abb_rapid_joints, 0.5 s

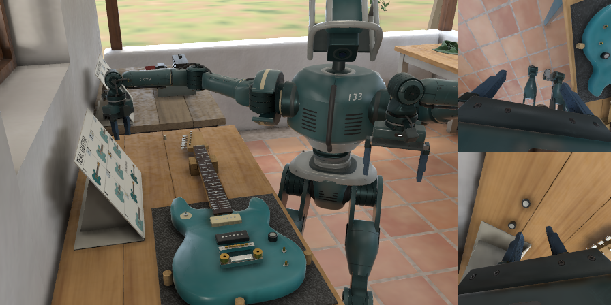R joints 86 119 -84 63 -86 95 -131, 76 -758 117, 3 6 -100, -97 25 -1, 45. L joints 119 47 -95 114 -65 97 -113, 378 176 245, 0 0 -100, 0 -100 0, 110. Torso joints 343. Base. Camera 1404 114 745, -86 -29 -42, -32 95 -2
T_ROB_R: MoveAbsJ [86.5,118.7,-84.3,62.5,-86.4,94.9,-131.1], vmax, fine, tool0;
T_ROB_R: g_MoveTo 45.3;
T_ROB_L: MoveAbsJ [119.4,47.3,-94.8,113.9,-64.9,97.2,-112.5], vmax, fine, tool0;
T_ROB_L: g_MoveTo 110.0;
Set_torso [342.7];
Set_base [0.0,0.0,0.0];

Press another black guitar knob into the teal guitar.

T_ROB_R: MoveAbsJ [91.6,110.0,-98.3,45.9,-84.7,84.8,-136.9], vmax, fine, tool0;
T_ROB_L: MoveAbsJ [119.1,47.4,-95.1,114.2,-65.3,96.8,-112.4], vmax, fine, tool0;
Set_torso [346.3];
Set_base [0.0,0.2,0.0];
